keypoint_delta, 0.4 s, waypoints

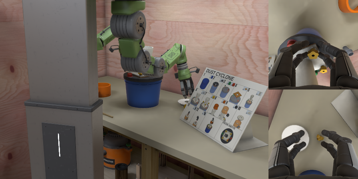R 314 509 1756, 27 96 -7, -30 1 -96, 44, tips 19 -30 147, 18 30 146, -18 30 147, -18 -30 147. L -38 381 1863, 14 99 5, -14 -3 99, 22, tips 18 19 147, 18 -19 147, -18 -20 146, -18 20 147. Base. Camera 594, 0 27 96, 100 0 0

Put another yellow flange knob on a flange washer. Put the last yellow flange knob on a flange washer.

R521512466471507499434509529t500500500i500500500m500500500r500500500 L500500500498501505499501496t500500500i500500500m500535482r500464481 B500500500
